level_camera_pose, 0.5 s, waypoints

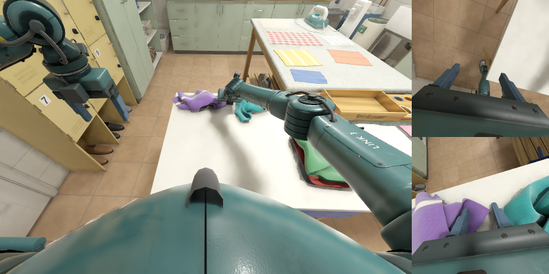R 107 495 635, -2 78 63, 100 6 -4, 50. L -267 279 294, 0 100 0, 100 0 3, 90. Base. Head 0 52. Camera 1332, 0 78 62, 100 0 0
R527624409498578563600506496050 L433570324500600500600500503090 B500500500 E500500

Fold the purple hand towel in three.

hold
